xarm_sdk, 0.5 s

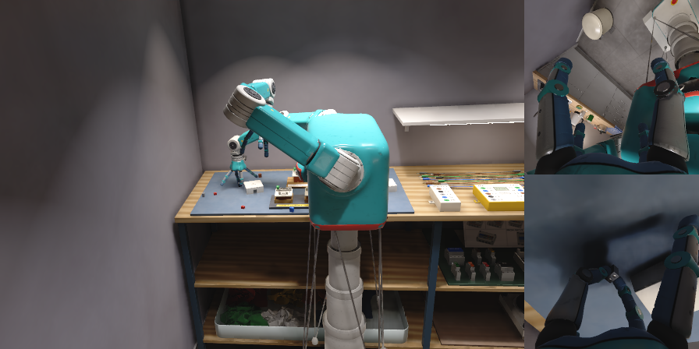R 497 -593 35, 0 0 -100, -49 87 0, 9, tips 0 -11 124, 96 0 108, 0 12 124, -96 0 108. L 272 60 426, 1 50 -87, -1 -87 -50, 126, tips 0 73 123, 73 0 123, 0 -73 123, -73 0 123. Base. Camera 98 1368 864, 13 -92 -37, -99 -11 -7
right.set_servo_cartesian([497.0, -592.9, 35.2, 179.9, -0.1, -150.6])
right.set_gripper_position(60)
right.move_thumb(0.0, -10.5, 123.9)
right.move_index(96.3, 0.0, 108.5)
right.move_middle(0.0, 11.7, 124.2)
right.move_ring(-95.9, 0.0, 108.4)
left.set_servo_cartesian([271.7, 59.9, 425.5, -150.3, -0.2, -0.6])
left.set_gripper_position(850)
left.move_thumb(0.0, 72.7, 123.1)
left.move_index(72.8, 0.0, 123.1)
left.move_middle(0.0, -72.8, 123.1)
left.move_ring(-72.8, 0.0, 123.1)
base.move(0.0, 0.0, 0.0)

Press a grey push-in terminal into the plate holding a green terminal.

right.set_servo_cartesian([488.8, -587.6, 66.6, 179.9, -0.2, -147.6])
right.set_gripper_position(0)
right.move_thumb(0.0, 24.7, 88.2)
right.move_index(89.6, 0.0, 113.8)
right.move_middle(0.0, -32.6, 68.5)
right.move_ring(-89.5, 0.0, 113.7)
left.set_servo_cartesian([271.5, 59.9, 425.5, -150.3, -0.1, -0.6])
base.move(0.1, 0.0, 0.0)
